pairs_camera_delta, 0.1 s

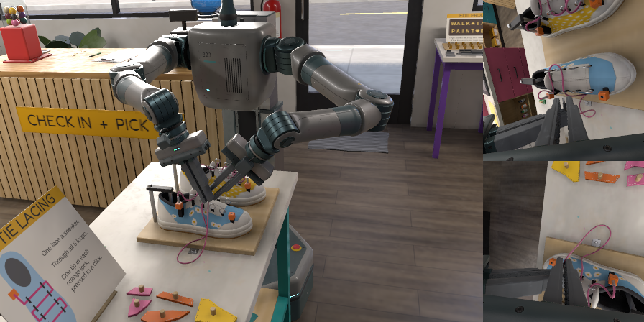R -89 91 1200, 41 86 31, -88 27 40, 5. L -73 81 1221, -63 60 49, 73 67 12, 12. Base. Camera 1574, -6 -90 -43

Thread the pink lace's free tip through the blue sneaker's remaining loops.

R: position x=+0 y=+0 z=+0 grip=-5 | L: position x=+7 y=-7 z=+4 grip=+8 | base forward=+0 left=+0 turn_left=+0.0
